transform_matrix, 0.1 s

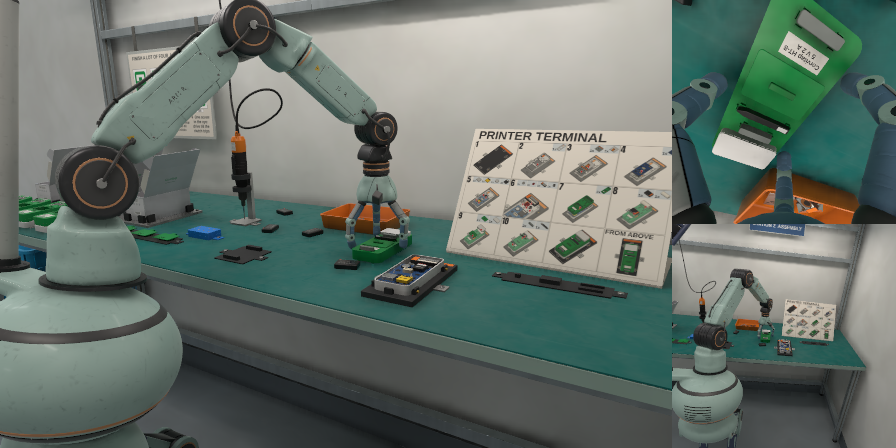R 478 -247 831, 0 0 -100, 0 100 0, 114, tips 0 -65 147, 56 32 146, -56 33 146. Base. Camera -538 -808 1172, 81 54 -25, 54 -84 -4
matrix: -1.000 0.003 -0.002 0.478 0.003 1.000 0.001 -0.247 0.002 0.001 -1.000 0.831; gripper: 0.114; thumb: 0.000 -0.065 0.147; index: 0.056 0.032 0.146; middle: -0.056 0.033 0.146
base: 0.000 0.000 0.000

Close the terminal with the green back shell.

matrix: -1.000 0.003 0.002 0.478 0.003 1.000 -0.001 -0.247 -0.002 -0.001 -1.000 0.824; thumb: 0.000 -0.064 0.147; middle: -0.057 0.033 0.146
